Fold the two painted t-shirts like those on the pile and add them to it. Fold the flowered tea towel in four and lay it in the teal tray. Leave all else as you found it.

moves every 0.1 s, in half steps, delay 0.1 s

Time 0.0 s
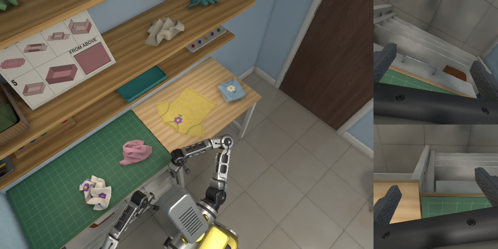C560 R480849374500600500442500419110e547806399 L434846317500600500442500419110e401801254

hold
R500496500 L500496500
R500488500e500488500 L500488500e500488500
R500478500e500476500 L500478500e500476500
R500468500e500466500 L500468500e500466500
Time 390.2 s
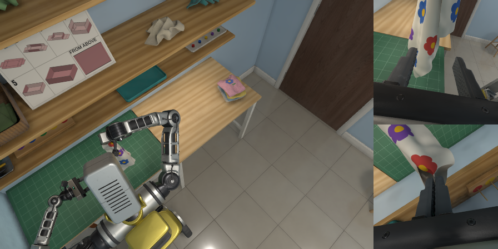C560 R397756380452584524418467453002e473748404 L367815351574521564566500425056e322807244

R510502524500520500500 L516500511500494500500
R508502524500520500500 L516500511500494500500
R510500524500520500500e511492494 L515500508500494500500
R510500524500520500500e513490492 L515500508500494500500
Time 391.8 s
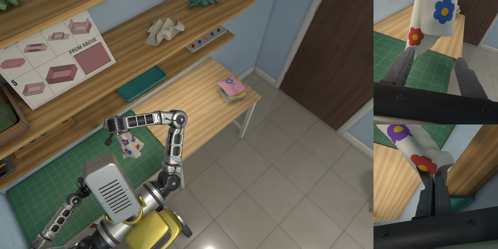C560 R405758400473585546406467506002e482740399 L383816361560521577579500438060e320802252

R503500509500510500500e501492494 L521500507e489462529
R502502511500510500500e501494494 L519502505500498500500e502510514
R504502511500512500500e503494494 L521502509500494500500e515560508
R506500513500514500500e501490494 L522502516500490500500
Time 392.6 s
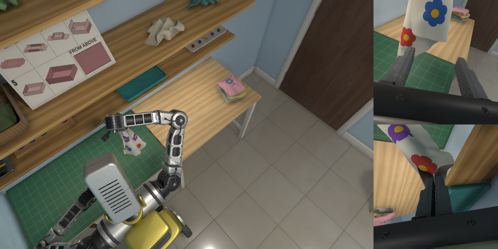C560 R407758405483585550409467525002e482736396 L393816366552521583585500447060e324813261

R508502515502516500500 L528502515500490500500
R506500515500516500500e497490493 L528502515500490500500
R504500511500512500500e497490491 L520502511
R501500504500506500500e499494496 L509500506500498500500
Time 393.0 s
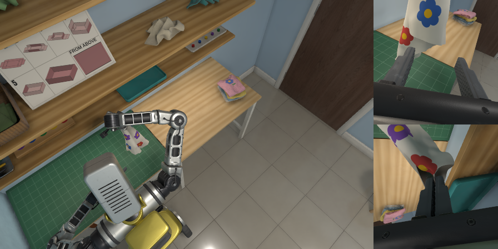C560 R408759408488585552412467534002e482735395 L399816369546521586588500453060e331826267

hold
hold
R500500500
hold
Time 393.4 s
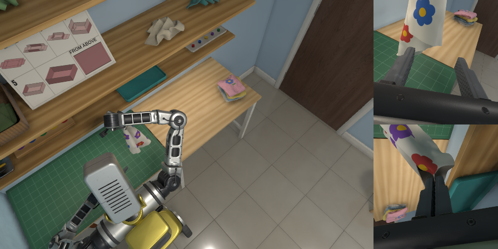C560 R409759409490585552413467537002e482734394 L400816370545521587589500454060e333827268

hold
hold
hold
hold
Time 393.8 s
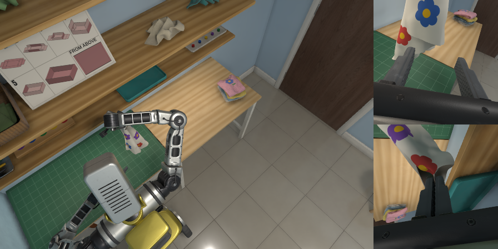C560 R409759409490585552413467537002e482734394 L400816370545521587589500454060e333827268

hold
hold
hold
hold
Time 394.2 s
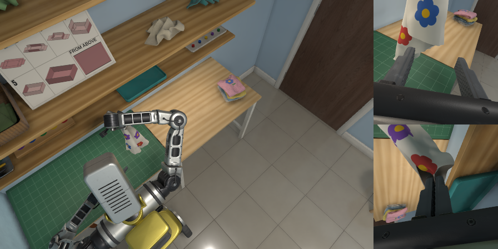C560 R409759409490585552413467537002e482734394 L400816370545521587589500454060e333827268

hold
hold
hold
hold
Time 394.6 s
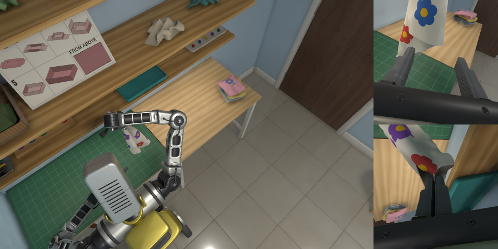C560 R409759409490585552413467537002e482734394 L400816370545521587589500454060e333827268

hold
hold
hold
hold
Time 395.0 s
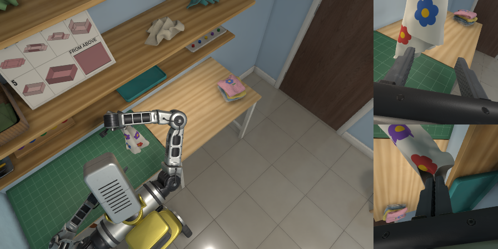C560 R409759409490585552413467537002e482734394 L400816370545521587589500454060e333827268

hold
hold
hold
hold
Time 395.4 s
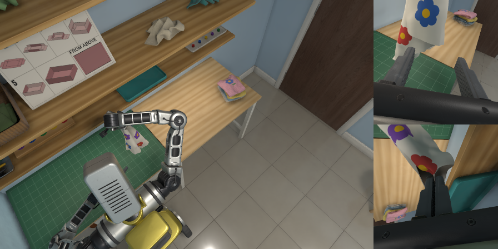C560 R409759409490585552413467537002e482734394 L400816370545521587589500454060e333827268

hold
hold
hold
hold
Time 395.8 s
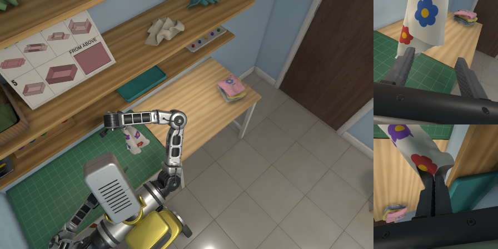C560 R409759409490585552413467537002e482734394 L400816370545521587589500454060e333827268

hold
hold
hold
hold
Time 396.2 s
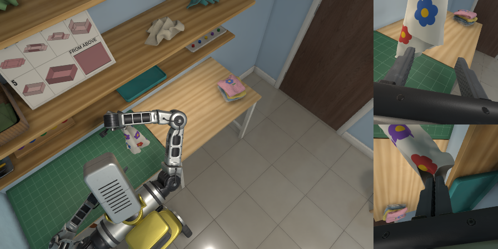C560 R409759409490585552413467537002e482734394 L400816370545521587589500454060e333827268

hold
hold
hold
hold
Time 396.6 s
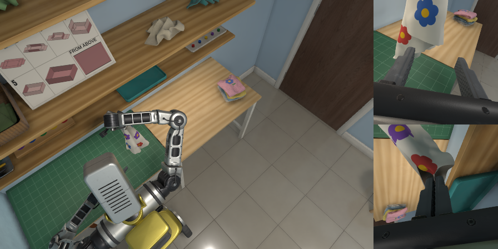C560 R409759409490585552413467537002e482734394 L400816370545521587589500454060e333827268

hold
hold
hold
hold
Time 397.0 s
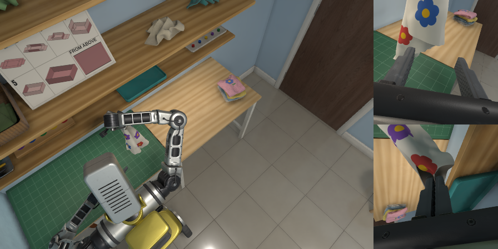C560 R409759409490585552413467537002e482734394 L400816370545521587589500454060e333827268

hold
hold
hold
hold
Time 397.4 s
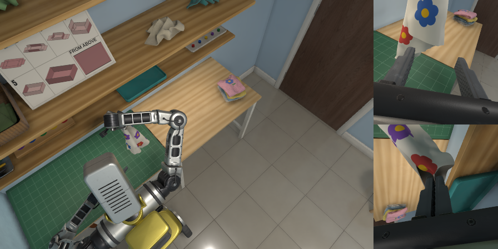C560 R409759409490585552413467537002e482734394 L400816370545521587589500454060e333827268

hold
hold
hold
hold
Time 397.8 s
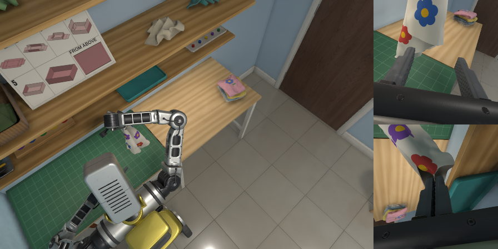C560 R409759409490585552413467537002e482734394 L400816370545521587589500454060e333827268

hold
hold
hold
hold
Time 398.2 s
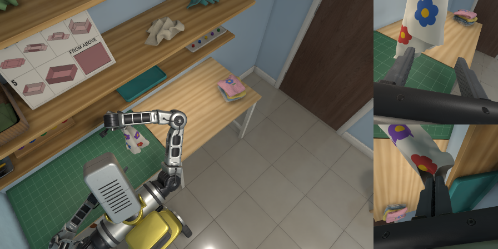C560 R409759409490585552413467537002e482734394 L400816370545521587589500454060e333827268

hold
hold
hold
hold
L508504511500496500500
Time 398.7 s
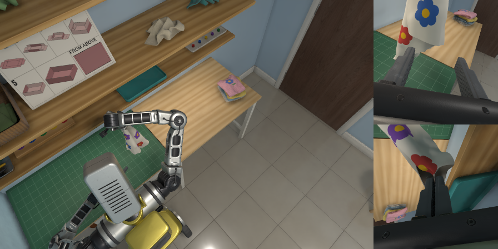C560 R409759409490585552413467537002e482734394 L400816370545521587589500454060e333827268

L518510525500492500500
L523510530500490500500
L521510530500490500500
L521510530500490500500
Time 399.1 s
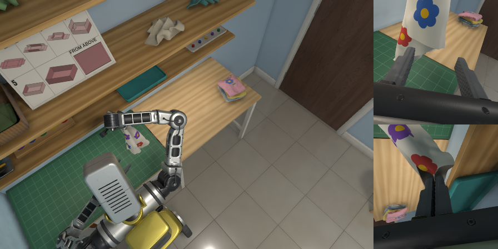C560 R409759409490585552413467537002e482734394 L403818375540521589591500459060e339833273

L521510530500490500500e561544524
L524510528500490500500e585556516
L522510528500492500500e610562508
L516508527e588542506
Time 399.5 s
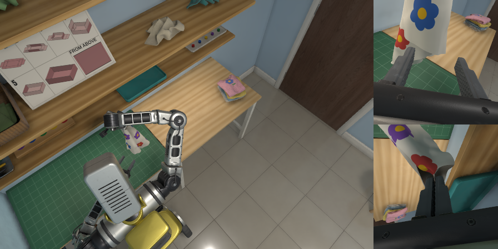C560 R409759409490585552413467537002e482734394 L408820381535521591594500465060e352842278

L510506524500498500500e547516512
L506504523e522504516
L507502521500500500497e517502517
L509502522500500500500
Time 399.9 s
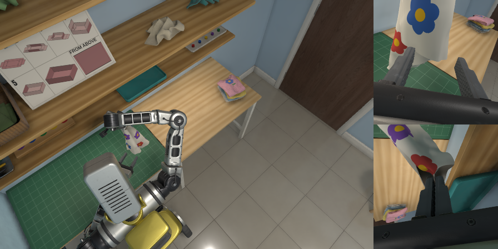C560 R409759409490585552413467537002e482734394 L410822387533521592594500467060e365848280

L508504524
L508502524
L508502524
L509502522e520500515
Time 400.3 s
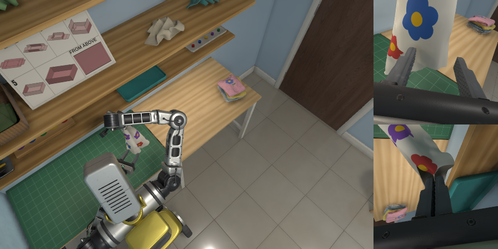C560 R409759409490585552413467537002e482734394 L412822392533521592594500467057e368847284

L509504522500500500497e522502514
L509504522e518500515
L507502521
L504500513
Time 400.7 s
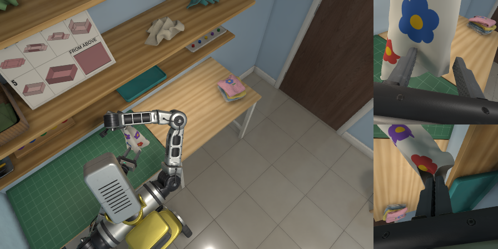C560 R409759409490585552413467537002e482734394 L414823397533521592594500467054e372847288

L501500504
hold
hold
hold
hold
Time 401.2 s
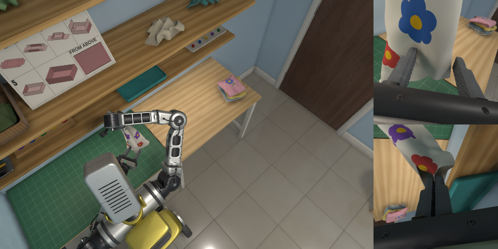C560 R409759409490585552413467537002e482734394 L415823398533521592594500467054e373847289

hold
hold
hold
hold
L500502502500500500493
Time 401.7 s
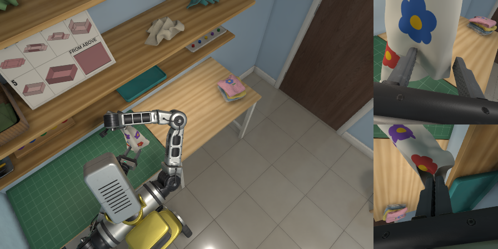C560 R409759409490585552413467537002e482734394 L415823398533521592594500467054e373847289

L501502506500500500485
L501500508
L501500506500500500490
L501500506500500500490
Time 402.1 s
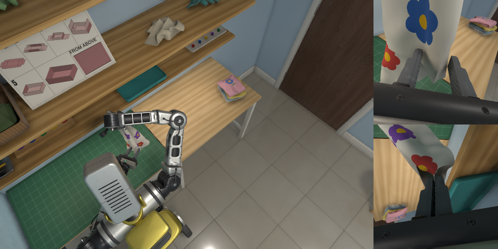C560 R409759409490585552413467537002e482734394 L415823399533521592594500467029e373846290

L501500506
hold
hold
L500500500500500500490
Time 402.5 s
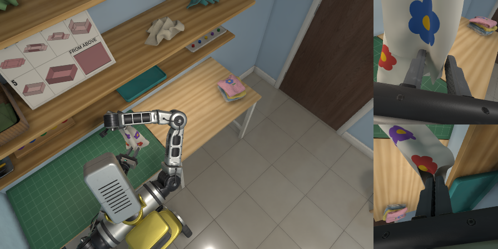C560 R409759409490585552413467537002e482734394 L415823400533521592594500467029e373846291

L500500500500500500490
hold
L500500502500500500504
L500500502500500500494
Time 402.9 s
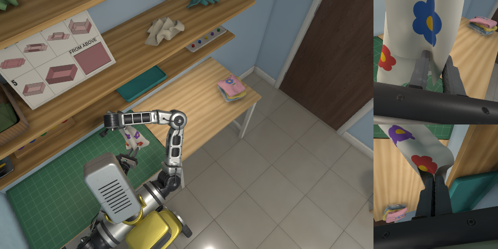C560 R409759409490585552413467537002e482734394 L415823400533521592594500467019e373846291

hold
hold
hold
L500500500500500500493
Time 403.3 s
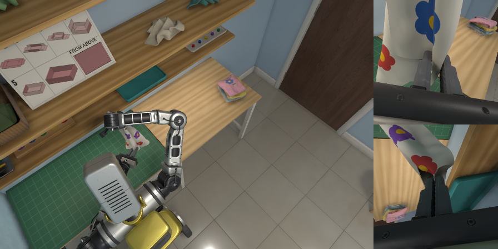C560 R409759409490585552413467537002e482734394 L415823401533521592594500467013e373846291

L500500502500500500493
L500500502500500500495
L500500502
hold
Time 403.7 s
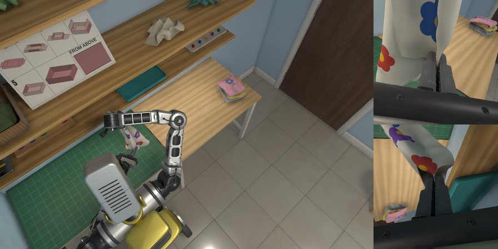C560 R409759409490585552413467537002e482734394 L415823401533521592594500467002e373846291

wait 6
R498500500498500502500 L480494489495506503500
R496500497495502503500 L459488477489512504500
R492500497493502505500 L450488472487514506500
R494500497493502503500 L452488472487514506500
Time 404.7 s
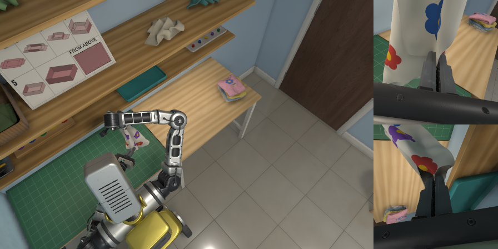C560 R408759409489585551414466538002e482734394 L411822399536525590593500463002e366844291

R496500497495502503500 L454486472487514506500
R494500497495502505500 L454486472487514506500
R494500497495502505500 L452486472489514506500
R494500497493502503500 L452486472487514508500
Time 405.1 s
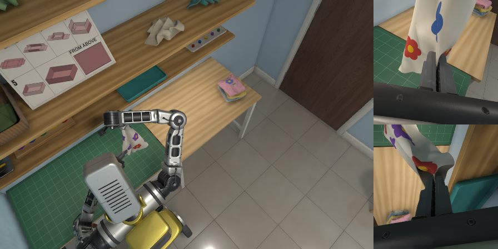C560 R407759408487587547415465540002e481735395 L400819392543535583589500453002e351837290

R493504495493504505500 L450484472484514510500
R489508494491504507500 L448482469484512514500
R487508494489504508500 L448482469483512517500
R487508494489504508500 L448480469481512517500
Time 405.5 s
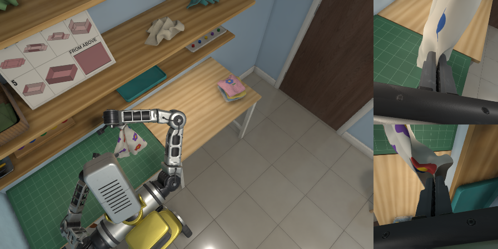C560 R405760407484589543417464544002e481735395 L389816386548547574584501445002e340828288

R487508494490504509500 L446480469481512517500
R487508494490504509500 L446480469483512517500
R487508492489504508500 L446482469483510517500
R487510492489504508500 L448480469483510517500
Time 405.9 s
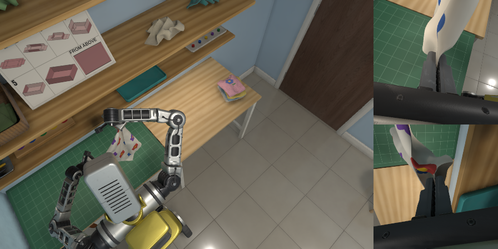C560 R403761406481591537421463549002e480737396 L379812380547561564579504438002e331817288

R485514493489504508500 L450480474485508518500
R483518495489504508500 L453482478489504518500
R483520495490504509500 L457482479491504519500
R483520495490504509500 L457482479493504521500
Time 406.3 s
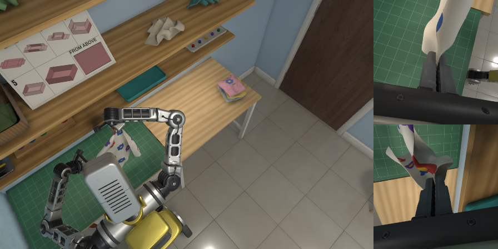C560 R399764404475593529425463555002e480739398 L366807373540575553574507433002e326807288

R483520495489504508500 L457482479493502521500
R483518495489504508500 L455482478491502519500
R483518495490504509500 L455480478491502519500
R481520495490504509500 L457480481493502519500
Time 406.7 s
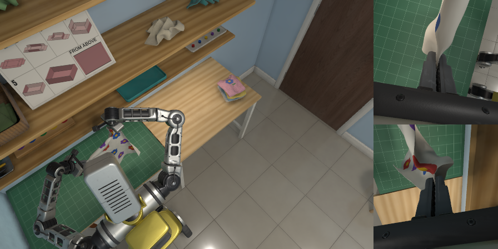C560 R395769403471593522429463560002e479741400 L357803368530583547570514430002e323800287

R480522497490504509500 L462482486497502518500
R480524501490504509500e499508506 L465484490501502516500
R482526501491504507500 L469484493502502514500
R482526501491504507500 L469482493502502514500
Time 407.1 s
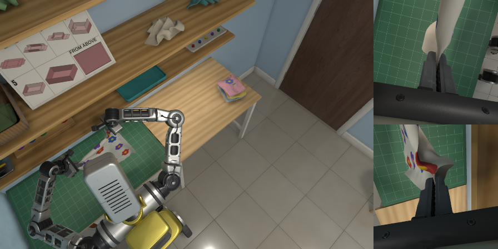C560 R391773403466592517433463564002e479744401 L349799365520587544568520429002e321794285

R480526501491502507500 L469484493502502514500e497490495
R480526501491502507500 L469484493504502515500
R482524501491504507500 L468482495504500515500
R484522501493504507500 L471482493502500512500
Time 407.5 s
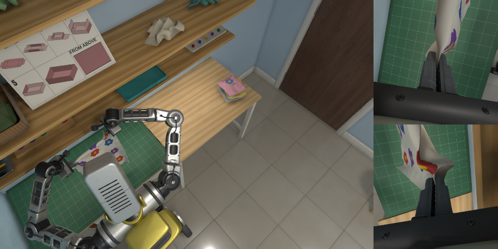C560 R386779403461592511436465569002e478746403 L341796363510588546563529428002e320791283

R490514500495502505500 L481490495501502508500
hold
hold
hold
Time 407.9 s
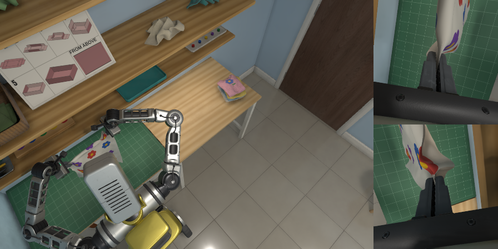C560 R384782403458590508439465571002e477749404 L337793362505589546561534428002e319789282

R500500500
hold
hold
hold
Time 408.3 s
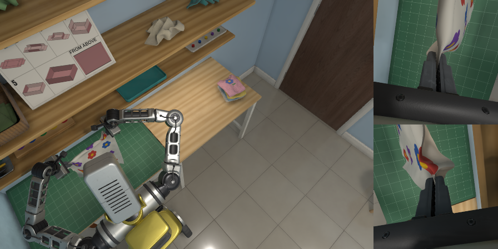C560 R384782403458590508439465571002e477749404 L337793362505589546561534428002e319789282

hold
hold
hold
hold
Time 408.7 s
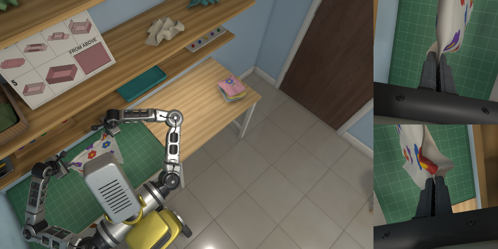C560 R384782403458590508439465571002e477749404 L337793362505588546561534428002e319789282

hold
hold
hold
hold
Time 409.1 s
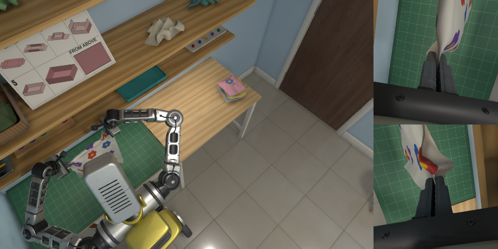C560 R384782403458591508439465571002e477749404 L337793362505588546561534428002e319789282

hold
hold
hold
hold
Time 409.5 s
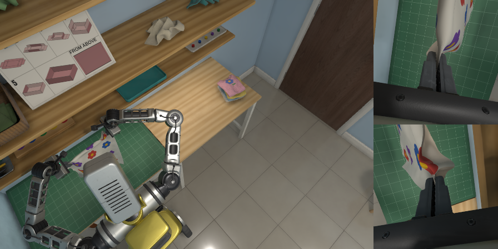C560 R384782403458591508439465571002e477749404 L337793362505589546561534428002e319789282

hold
hold
hold
hold
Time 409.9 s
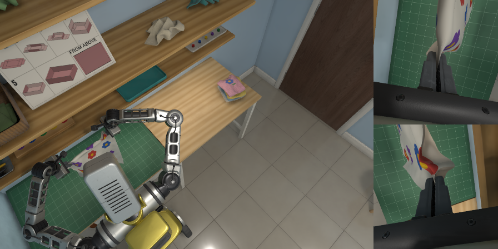C560 R384782403458590508439465571002e477749404 L337793362505588546561534428002e319789282

hold
hold
hold
hold
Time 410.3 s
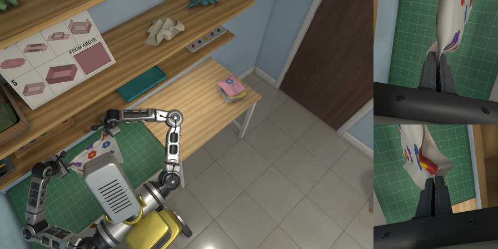C560 R384782403458590508439465571002e477749404 L337793362505588546561534428002e319789282

hold
hold
hold
hold
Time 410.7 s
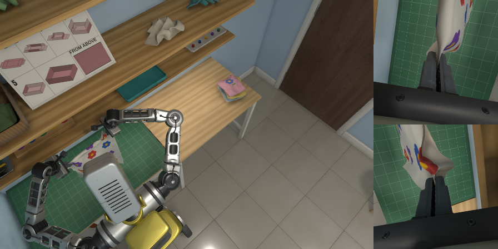C560 R384782403458590508439465571002e477749404 L337793362505588546561534428002e319789282

hold
hold
hold
hold
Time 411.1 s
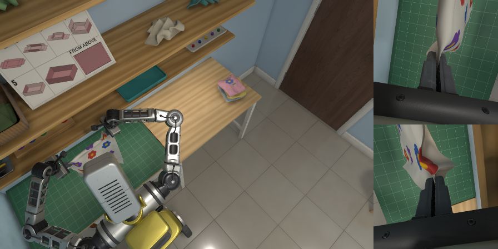C560 R384782403458590508439465571002e477749404 L337793362505589546561534428002e319789282

hold
hold
hold
hold
R495506505506504499500 L495506505501496508500
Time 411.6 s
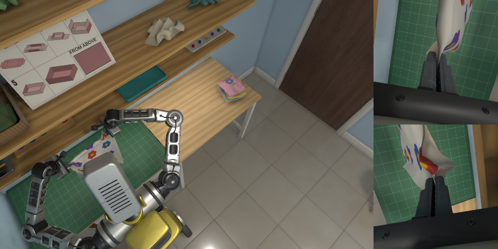C560 R384782403458590508439465571002e477749404 L337793362505588546561534428002e319789282

R492512511514506498500 L490512511499492516500
R490514513516506499500 L488514510499492518500
R492514513516506499500 L488512510499492518500
R492514513516506499500 L488514510499492520500
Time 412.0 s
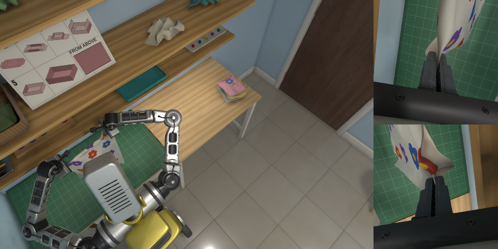C560 R382785405460590518441459570002e476748404 L335796364493589546560540431002e320788283

R490514513516506499500 L488514510499492520500
R490514513516506499500 L489512508501492520500
R490514511516506499500 L489512508501492518500
R492514511516506499500 L488512510499492518500
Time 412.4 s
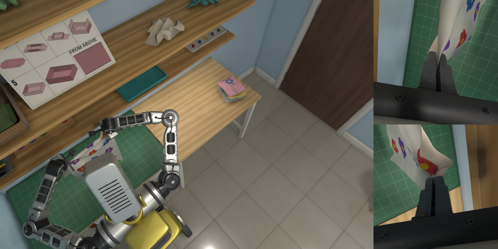C560 R380788408462587531444452567002e473746403 L333798366477587545558549435002e320788285

R492514513516506499500 L488512510499492518500
R492514513516506501500e485490493 L488512510499492520500
R492512511516506501500 L489510508499494518500
R495506507510504500500 L493506505498496510500
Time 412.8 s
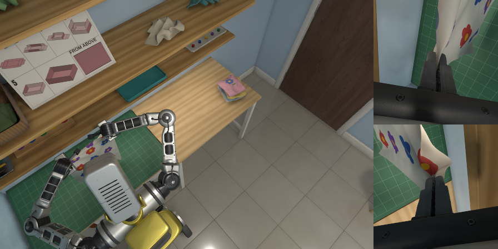C560 R379791410464583543446444563002e469745402 L330801369463583542554556437002e321787287

L498502502499498504500
hold
hold
hold
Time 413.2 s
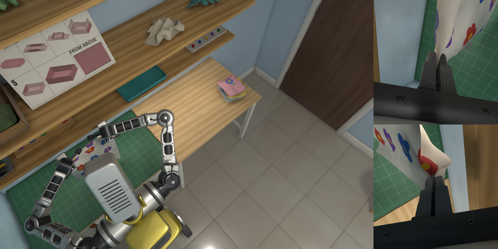C560 R378792411465582546447442562002e468744402 L329802369460582541553558438002e321787288

hold
hold
hold
hold
